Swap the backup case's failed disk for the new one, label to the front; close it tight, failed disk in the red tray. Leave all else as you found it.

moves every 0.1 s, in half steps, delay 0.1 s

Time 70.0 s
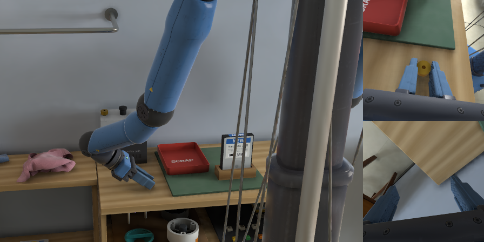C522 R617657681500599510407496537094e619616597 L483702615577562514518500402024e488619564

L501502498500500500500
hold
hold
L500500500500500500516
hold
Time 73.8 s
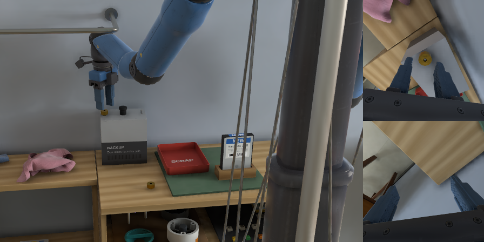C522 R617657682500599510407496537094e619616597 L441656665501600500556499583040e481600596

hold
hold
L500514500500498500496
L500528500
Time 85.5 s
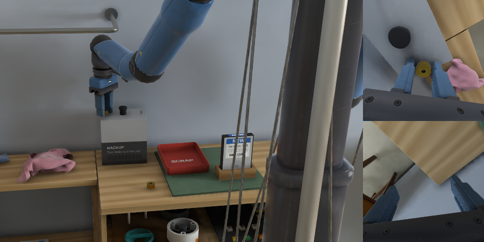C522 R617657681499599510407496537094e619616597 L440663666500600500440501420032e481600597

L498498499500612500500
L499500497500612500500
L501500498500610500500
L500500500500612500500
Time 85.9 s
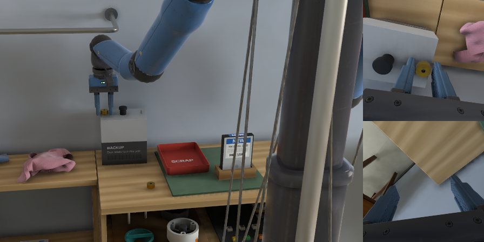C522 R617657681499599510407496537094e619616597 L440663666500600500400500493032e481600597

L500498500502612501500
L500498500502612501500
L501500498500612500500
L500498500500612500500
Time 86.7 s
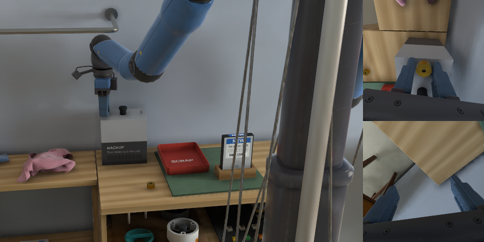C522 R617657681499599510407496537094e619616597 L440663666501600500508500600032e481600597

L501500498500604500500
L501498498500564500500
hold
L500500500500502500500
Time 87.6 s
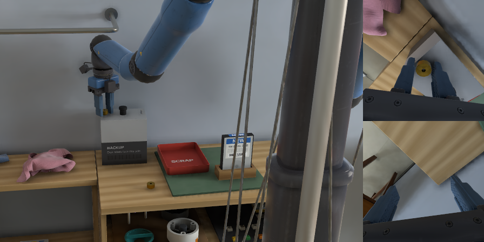C522 R617657681499599510407496537094e619616597 L440663666500600500572500570032e481600597

L500500500500494500500
L500500500500484500500
L500500500500448500491
L500500500500408500500
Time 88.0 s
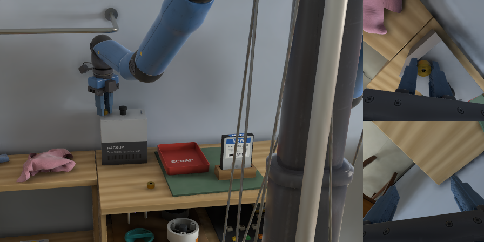C522 R617657681499599510407496537094e619616597 L440663666500600500567500574024e481600597

L500498500500390500500
L500496500500390500500
L500496500500388500500
L501494498500388500500
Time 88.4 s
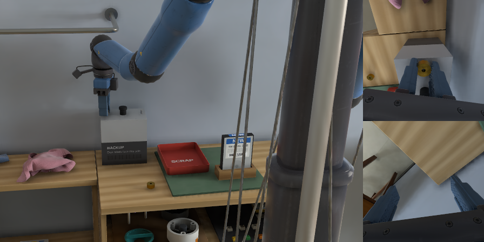C522 R617657681500599510407496537094e619616597 L440663666500600501497499600024e481600597

L501494498500388500500
L501494498498388499500
L501494498498388499500
L501494498500388500500
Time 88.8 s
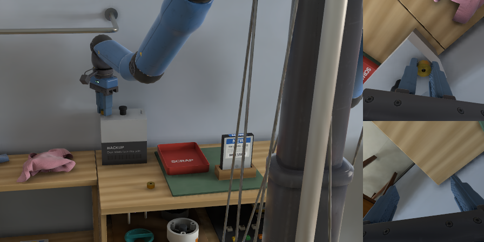C522 R617657682500599510407496537094e619616597 L440663666500600500422500563024e481600597

L501494498500388500500
L501494498500388500500
L501494498500388500500
L501494498501388498500
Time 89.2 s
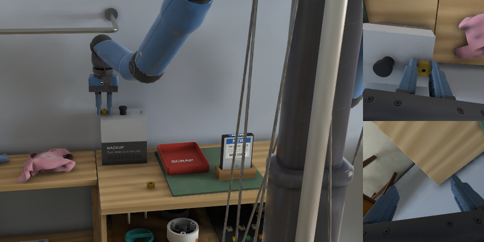C522 R617657682500599510407496537094e619616597 L440663666500600500402500482024e481600597

L501494498501388498500
L502494497500388500500
L503494499500388500500
L503494499501388498500
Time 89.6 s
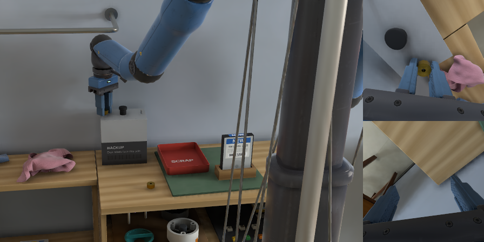C522 R617657682500599510407496537094e619616597 L440663666500600500450500414024e481600597

L503494499501388498500
L503494499500388500500
L503494499500388500500
L503494499501396498500
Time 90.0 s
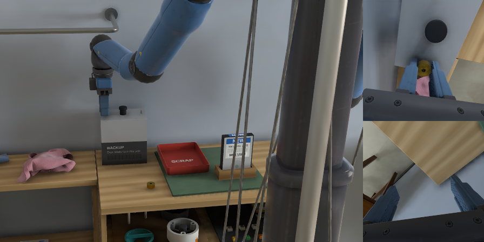C522 R617657681500599510407496536094e619616597 L440663666500600500532500405024e481600597

L503494499501436498500
L503494499500478500500
hold
hold
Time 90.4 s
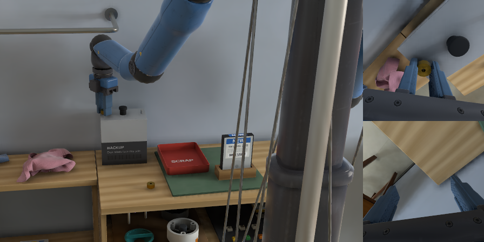C522 R617657681500599510407496537094e619616597 L440663666500600500574500433024e481600596

L503496499500502500510
L503498499500502500508
L503500499500506500500
L501500498500516500500
L500500500500552500500
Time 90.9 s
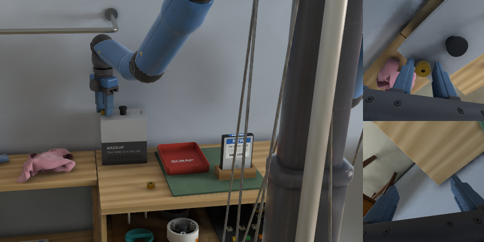C522 R617657681499599510407496537094e619616597 L440662666500600500571500430034e481600597

L500500500500592500500
L500500500500608500500
L499500497500610500500
L499500497500610500500
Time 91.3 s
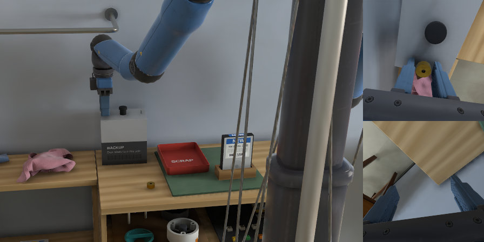C522 R617657681500599510407496537094e619616597 L440663666500600501512500401032e481600597

L501500498500610500500
L500500500500610500500
L500498500500610500500
L500498500500612500500
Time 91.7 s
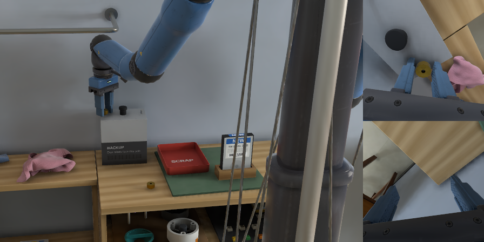C522 R617657681499599510407496537094e619616597 L440663666500600500433501426032e481600597

L500500500500610500500
L500500500500610500500
L500498500500610500500
L501500498500610500500
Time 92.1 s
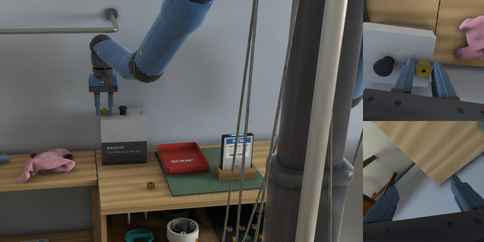C522 R617657681499599510407496537094e619616597 L440663666500600500400500501032e481600597

L501500498500610500500
L500500500502610501500
L500498500502612501500
L501500498500612500500
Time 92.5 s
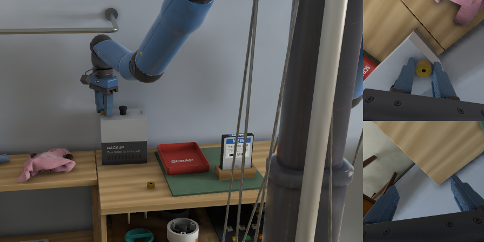C522 R617657681499599510407496537094e619616597 L440663666500600501435500576032e481600597

L500498500500610500500
L500498500500610500500
L500500500500610500500
L500500500502610501500
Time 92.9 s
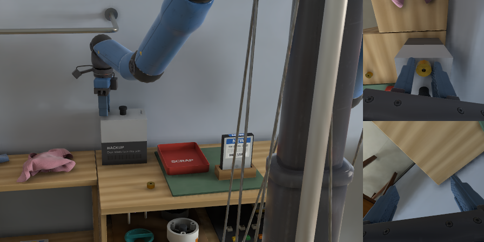C522 R617657681499599510407496537094e619616597 L440663666500600500514500599032e481600597

L500500500502604501500
L501500498500564500500
hold
L500498500
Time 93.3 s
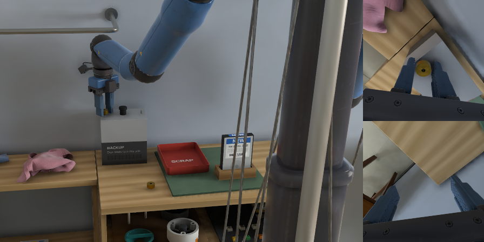C522 R617657681499599510407496537094e619616597 L440663666500600500567500574032e481600597

hold
L500500500500500500485
hold
L500498500500498500500
L500498500500494500500
L500500500500484500500
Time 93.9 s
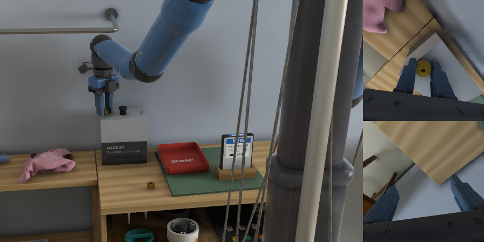C522 R617657681499599510407496536094e619616597 L440663666500600500567500574025e481600597

L500498500500448500500
L500498500500410500491
L500498500500392500500
L500496500500390500500
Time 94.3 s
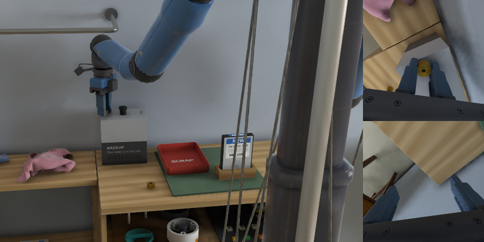C522 R617657681499599510407496537094e619616597 L440663666500600500534500594024e481600597

L500494500500390500500
L500494500500390500500
L500492500500390500500
L501492498500390500500
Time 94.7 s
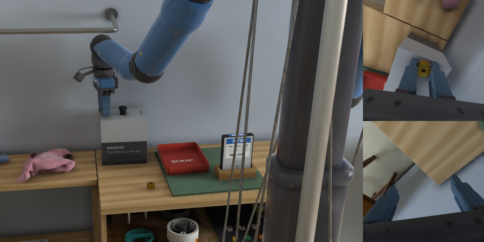C522 R617657682500599510407496537094e619616597 L440663666500600500452500588024e481600597

L501492498500390500500
L501492498500388500500
L501492498500388500500
L501492498501390498500
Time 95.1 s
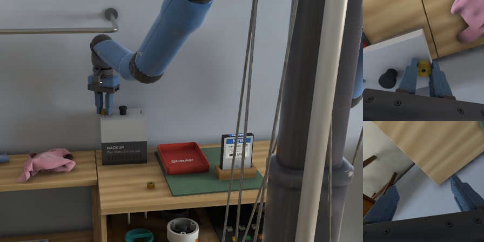C522 R617657682500599510407496537094e619616597 L440663666500600500402500521024e481600596

L501492498501390498500
L501492498498390499500
L501492498500390500500
L501492498500390500500
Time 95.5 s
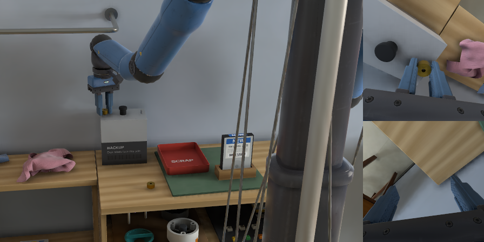C522 R617657682500599510407496537094e619616597 L440663666500600500419500441024e481600597

L501492498500390500500
L503492499500388500500
L503492499500388500500
L503492499500390500500
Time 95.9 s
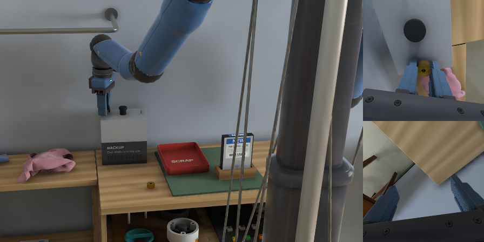C522 R617657682500599510407496536094e619616597 L440662666500600500491500400024e481600597

L503492499500390500500
L503492499500396500500
L503492499500436500500
hold
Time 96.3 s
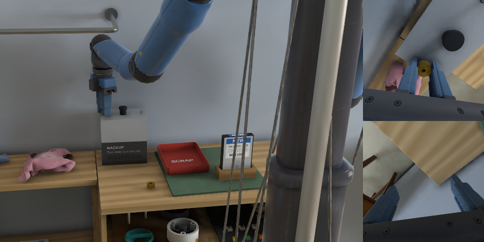C522 R617657681500599510407496536094e619616597 L440662666500600500567500426024e481600597

hold
hold
L502496501500500500510
L502498501500502500508
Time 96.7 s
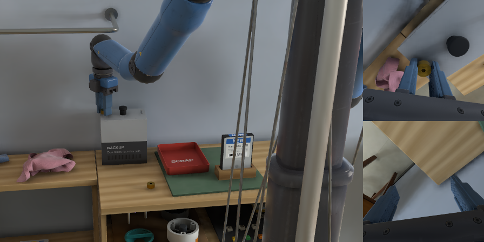C522 R617657681500599510407496536094e619616597 L440662666500600500574500433024e481600597

L502498501500506500500
L501502498500516500500
L501504498500554500500
L499502497500592500500
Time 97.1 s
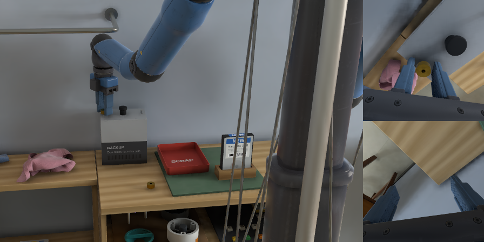C522 R617657681499599510407496537094e619616597 L440662666500600501566501425032e481600597

L499500497500606500500
L501500498500610500500
L501498498500610500500
L501498498500610500500
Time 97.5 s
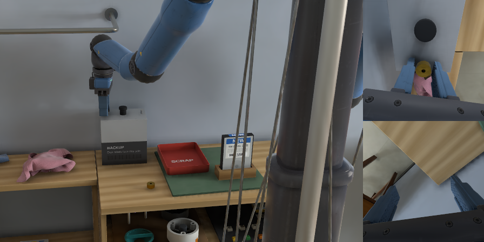C522 R617657681500599510407496537094e619616597 L440662666500600501491501400032e481600597

L500500500500612500500
L500500500500612500500
L500498500500610500500
L500498500500610500500
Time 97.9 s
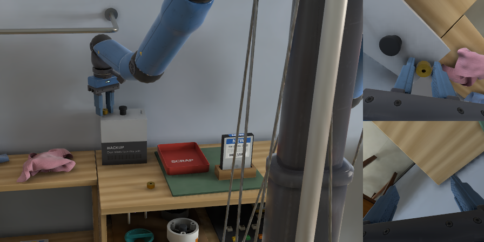C522 R617657681499599510407496537094e619616597 L440662666500600501419501442032e481600597

L500500500500610500500
L501500498500610500500
L501500498500610500500
L500500500502610501500
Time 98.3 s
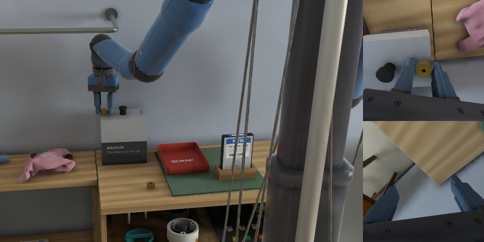C522 R617657681499599510407496537094e619616597 L440662666501600500402501522032e481600597

L500498500502610501500
L500498500500612500500
L500498500500610500500
L500500500500610500500
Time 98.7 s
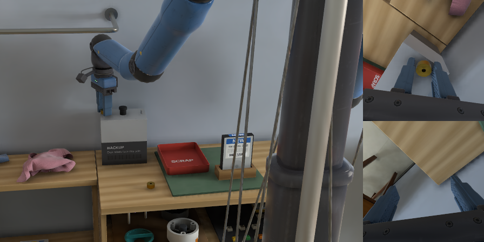C522 R617657681499599510407496537094e619616597 L440662666501600500452500588032e481600597

L501500498500610500500
L500498500502610501500
L500500500502610501500
L501500498500604500500
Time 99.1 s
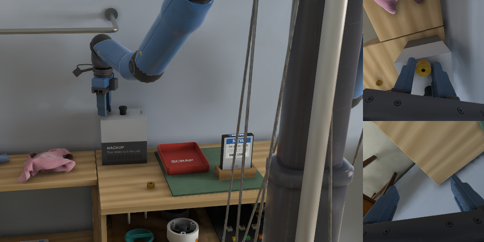C522 R617657681499599510407496537094e619616597 L440662666500600500534500594032e481600597

L501498498500564500500
L500498500
hold
L500500500500500500500
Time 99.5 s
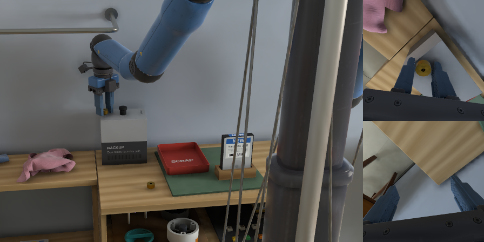C522 R617657681499599510407496537094e619616597 L440662666500600500567500574032e481600597

hold
L500500500500500500485
hold
L498500499500498500500
L498500499500494500500
L500498500500484500500
L500498500500448500500
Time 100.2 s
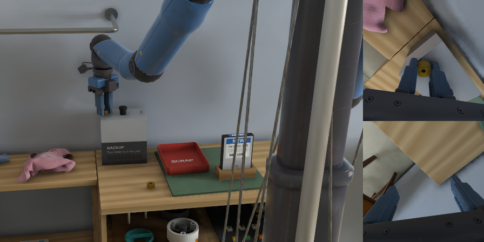C522 R617657681499599510407496537094e619616597 L440663666500600500565500576025e481600597

L500498500500410500500
L501496498500392500491
L501496498500390500500
L501494498500390500500
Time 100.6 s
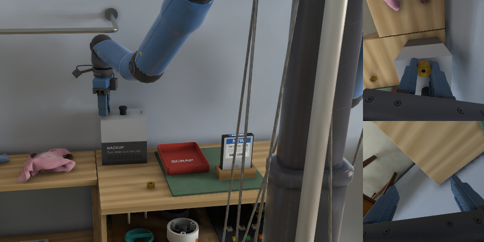C522 R617657681500599510407496537094e619616597 L440663666500600500502500600024e481600597

L501492498500388500500
L500492500500390500500
L500492500500390500500
L501492498500388500500
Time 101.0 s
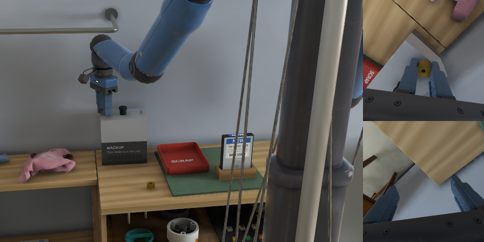C522 R617657682500599510407496537094e619616597 L440662666500600500427500568024e481600596

L501492498500390500500
L501492498500390500500
L501492498500388500500
L501492498501390498500
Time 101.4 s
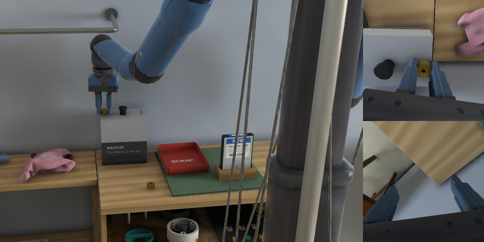C522 R617657682500599510407496537094e619616597 L440662666500600500401500490024e481600596

L501492498501390498500
L501492498500390500500
L501492498500390500500
L501492498501390498500
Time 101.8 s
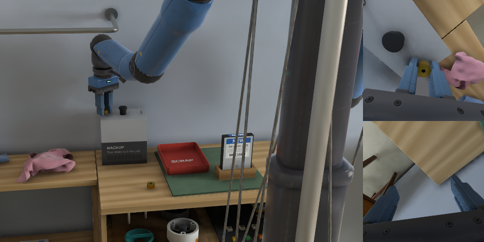C522 R617657682500599510407496537094e619616597 L440662666500600500442500419024e481600596

L501492498501390498500
L501492498500390500500
L501492498500388500500
L501492498500388500500
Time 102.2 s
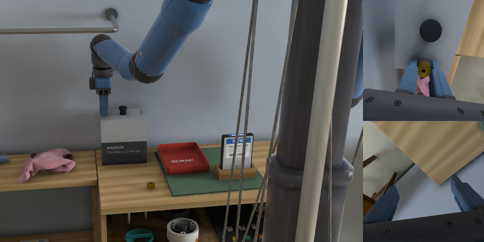C522 R617657682500599510407496537094e619616597 L440662666500600500523500403024e481600596

L501492498500398500500
L501492498500438500500
L501492498500478500500
hold
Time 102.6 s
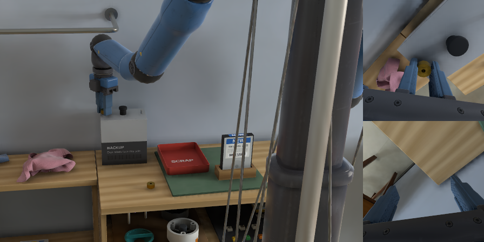C522 R617657682500599510407496537094e619616597 L440662666500600500574500432024e481600596

hold
L501494498500502500510
L501498498500502500508
L501498498500506500500
L501498498501516498500
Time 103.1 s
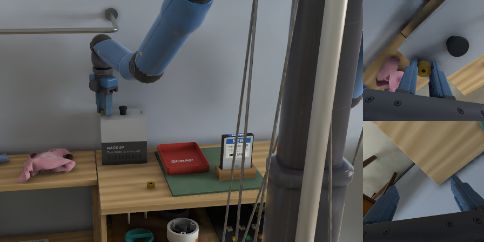C522 R617657681500599510407496537094e619616597 L440662666500600500574500432024e481600597

L501498498501554498500
L501500498500594500500
L501502498499612502500
L500500500500616500500
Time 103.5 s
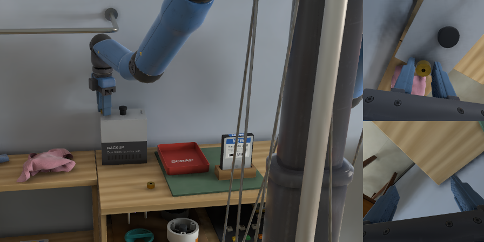C522 R617657681499599510407496537094e619616597 L440662666500600501541500409032e481600597

L500500500500616500500
L500500500500614500500
L501500498500614500500
L501498498500616500500
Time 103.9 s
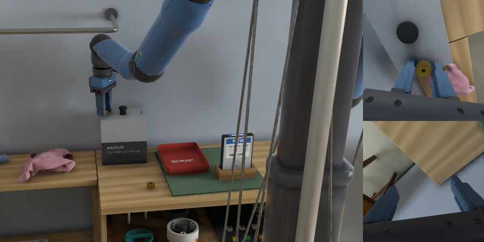C522 R617657681499599510407496537094e619616597 L440662666500600500455500411032e481600597

L501500498500616500500
L500500500500616500500
L500498500500614500500
L500498500502614501500
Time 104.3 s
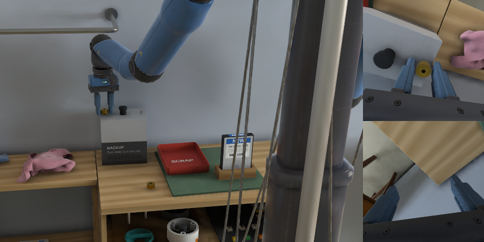C522 R617657681499599510407496537094e619616597 L440662666500600500402500479032e481600597

L500500500502614501500
L501500498500608500500
L500498500500566500500
L500498500500522500500
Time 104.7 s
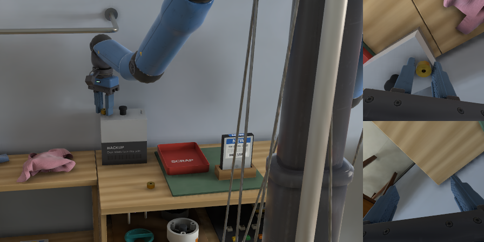C522 R617657681499599510407496537094e619616597 L440662666500600500420500560032e481600597

hold
hold
L500500500500500500480
L500500500500498500500
L500500500500494500500
